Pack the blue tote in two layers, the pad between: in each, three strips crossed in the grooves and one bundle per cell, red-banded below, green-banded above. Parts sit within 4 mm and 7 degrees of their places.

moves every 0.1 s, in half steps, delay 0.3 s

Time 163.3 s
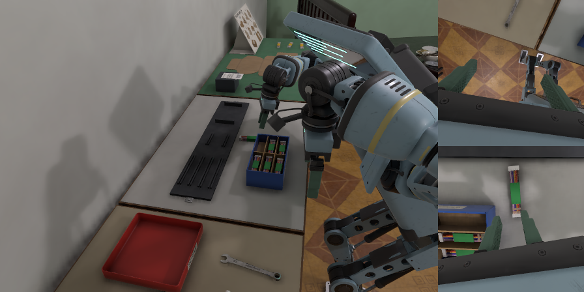C534 R533674547478598501505500600033e593631605 L543615388500600499518501598110e595582336

R500500502500502500500
R500500500
hold
R502502500500500500496
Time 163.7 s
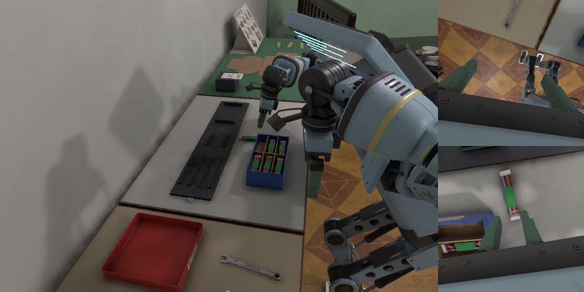C534 R532674549477597503515500599033e594632605 L543615388500600499518501598110e595582336

R508508500
R516520500
R516542500500498500500
R512562500e512516504
R506562500
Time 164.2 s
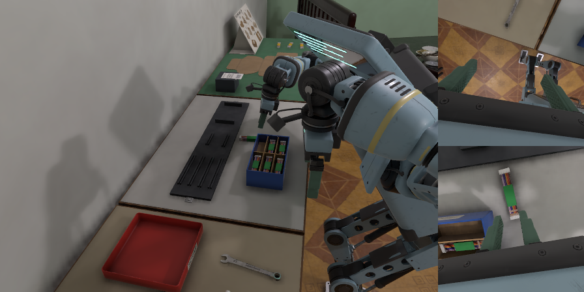C534 R533675549477597503515500599029e594632605 L543615388500600499518501598110e595582336

R502550500
R500534500
R500522500
R500512500
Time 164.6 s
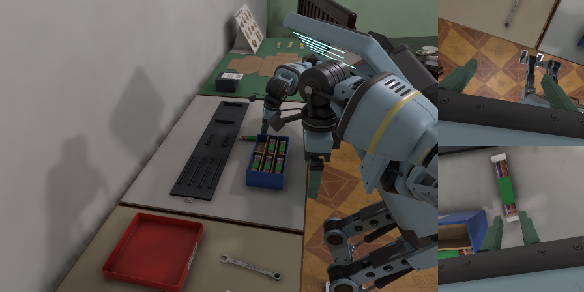C534 R535687549477597503514500599029e597635606 L543615388500600499518501598110e595582336

hold
hold
R500498500500500500491
hold
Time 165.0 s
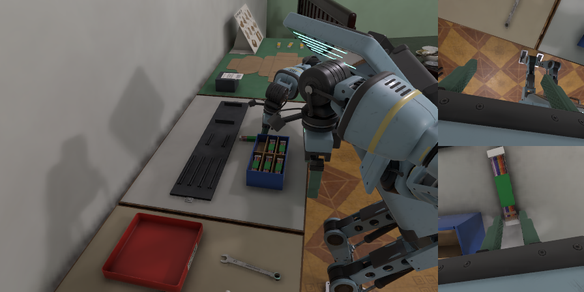C534 R535691549477597503515500599029e597637606 L543615388500600499518501598110e595582336

hold
hold
hold
hold
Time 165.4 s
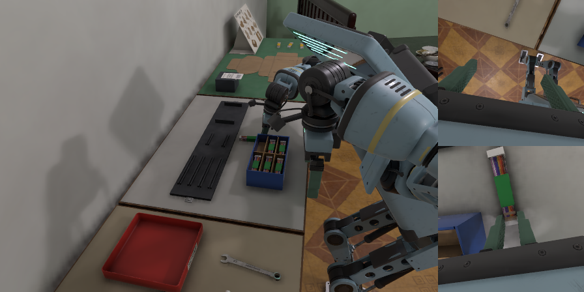C534 R535691549477597503515500599022e597637606 L543615388500600499518501598110e595582336

R500486500
R500466500
R500436500
R498416498500496500500
R498424490500484498500e488468496
R498448484500472496500e486472494
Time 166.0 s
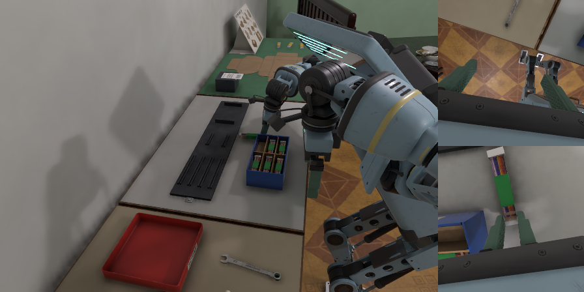C534 R535686549477597503515500599022e597636606 L543615388500600499518501598110e595582336

R498472482500464494500e486484494
R498488480500462492500e482496492
R498492482502462494500
R498492482502462494500
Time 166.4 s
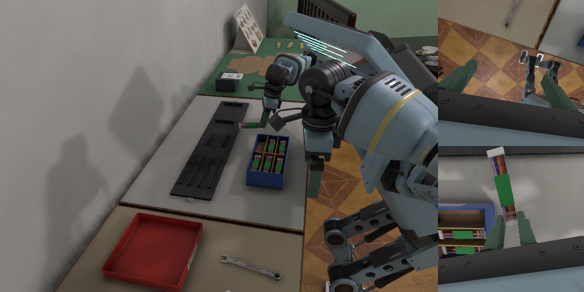C534 R535672546479598500500500600022e595630606 L543615388500600499518501598110e595582336

R498492482502462494500
R496494482502462494500
R498494482502462494500
R498492482502462494500
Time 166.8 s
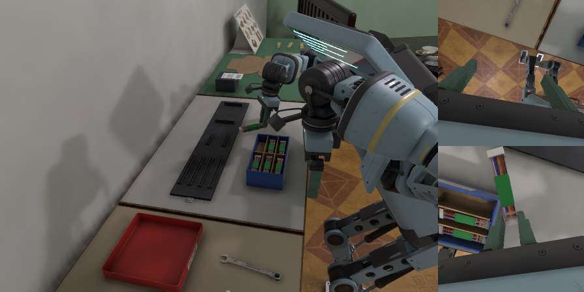C534 R535670542484599496471500596022e591629604 L543615388500600499518501598110e595582336

R498492482502462496500
R498492482504464496500
R498492482504462496500
R498492484504462496500
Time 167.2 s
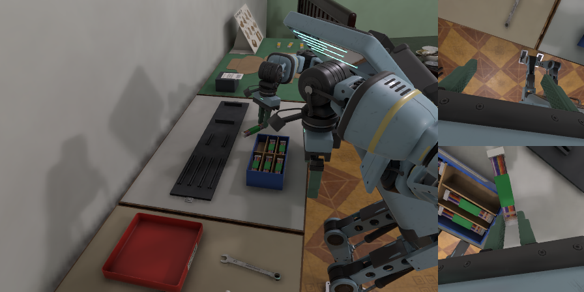C534 R534669539490599494448500586022e587629602 L543615388500600499518501598110e595582336

R498494484504462496500e478490486
R498494484504464496500
R498492482506462496500
R498492484506462496500
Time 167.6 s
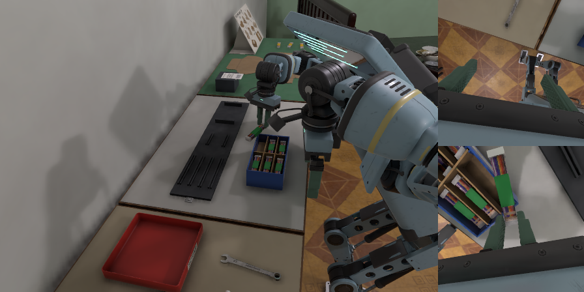C534 R534667535495600495424500565022e582629599 L543615388500600499518501598110e595582336

R496492486506464498500
R496492486504468498500
R498494488504476498500
R498498492502484500500
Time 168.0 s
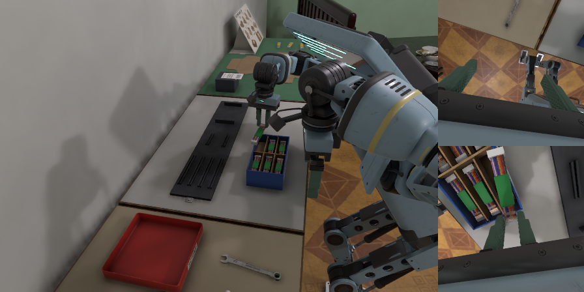C534 R533666532499600498410500544022e576627595 L543615388500600499518501598110e595582336

R500500498500492500500
R500500500
hold
hold
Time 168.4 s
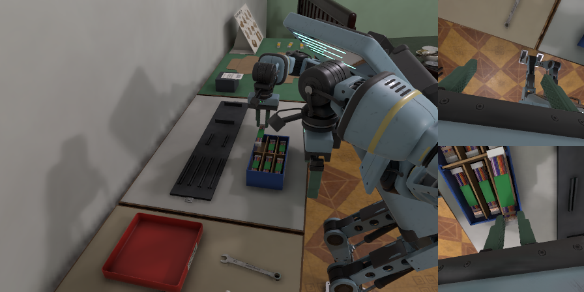C534 R533664529500600500403500526022e573627592 L543615388500600499518501598110e595582336

R502514500
R502530500500498500500
R502544500
R502550500
R500540500
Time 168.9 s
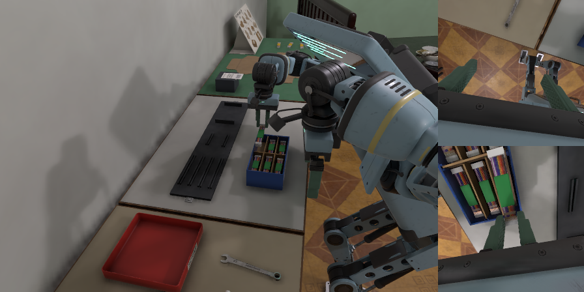C534 R533665529500600500403500526022e573627593 L543615388500600499518501598110e595582336

R500526500500500500503
R500512500
hold
hold
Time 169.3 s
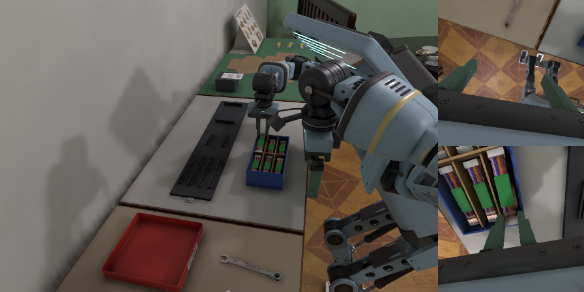C534 R533675529500600500403500525022e574632593 L543615388500600499518501598110e595582336

R500484500e498484498
R500462500
R500432498
R498412490500500500540
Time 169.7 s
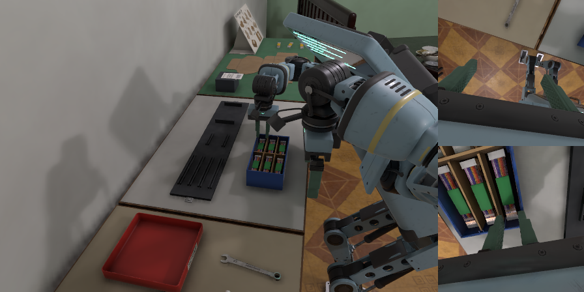C534 R533676529500600500403500525025e574633593 L543615388500600499518501598110e595582336

R497412458500500500540e470434468
R497424426500500500540e453428449 Le500500500
R495436408502500500540e449426433
R494446400500500500540e451434425
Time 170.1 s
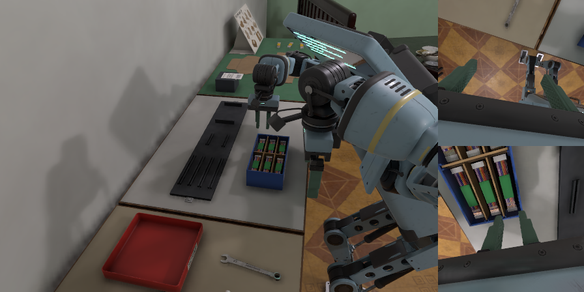C534 R533663528500600500403500525034e573626592 L543615388500600499518501598110e595582336

R494448398500500500532e455442421
R496448400
R496446400
R497454410
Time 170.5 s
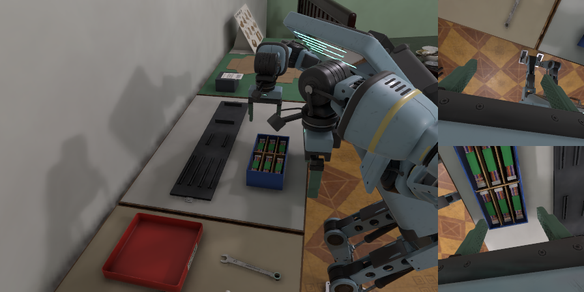C534 R532648510500600500403500525092e562610578 L543615388500600499518501598110e595582336

R497464430
R497476456
R498490480
hold
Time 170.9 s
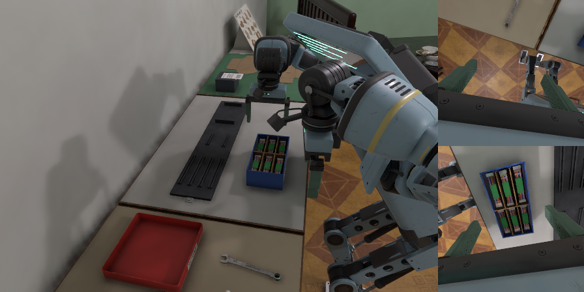C534 R531638489500600501403500525110e554601560 L543615388500600499518501598110e595582336

hold
hold
hold
hold
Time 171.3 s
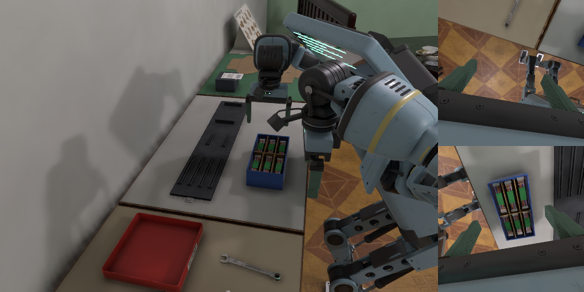C534 R531634483500600500403500525110e553599554 L543615388500600499518501598110e595582336

R502500502
hold
hold
hold
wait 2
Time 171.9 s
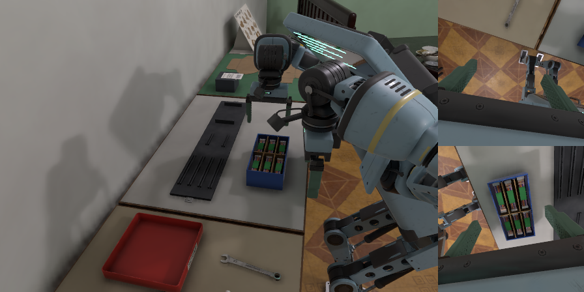C534 R531634483500600500403500524110e553599554 L543615388500600499518501598110e595582336

hold
hold
hold
hold
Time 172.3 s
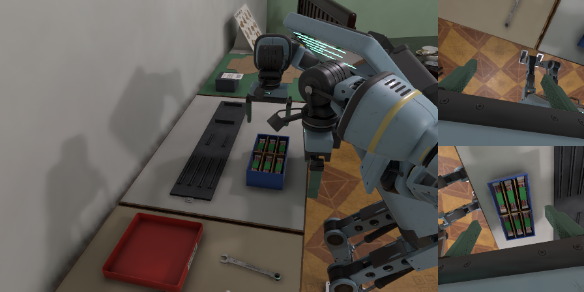C534 R531634483500600500403500524110e553599554 L543615388500600499518501598110e595582336

hold
hold
hold
hold
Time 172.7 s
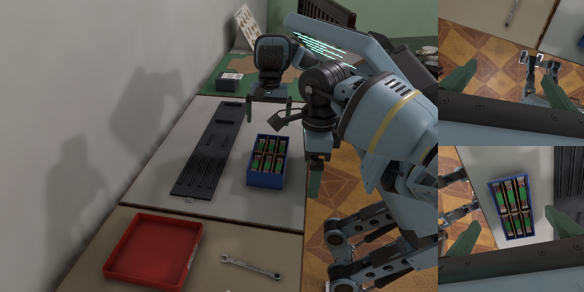C534 R531634483500600500403500524110e553599554 L543615388500600499518501598110e595582336

done
